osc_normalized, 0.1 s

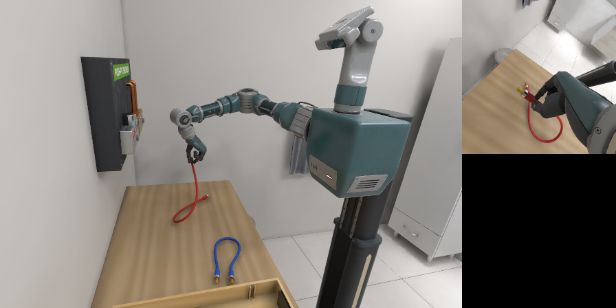R 430 -455 216, 24 -15 -96, -97 -10 -23, 0, tips 16 35 124, 16 56 125, 7 44 69, -10 41 62, -22 40 56. Base. Camera 537 576 635, -25 -91 -34, -97 24 6

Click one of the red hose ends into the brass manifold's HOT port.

[0.027, -0.025, 0.065, -0.015, -0.011, 0.148, 1.00, 0.006, 0.013, 0.000, 0.005, -0.012, -0.006, 0.000, 0.000, 0.000, 0.000, 0.000, -0.007, 0.000, 0.000, 0.000, 0.000, 0.000, 0.000]
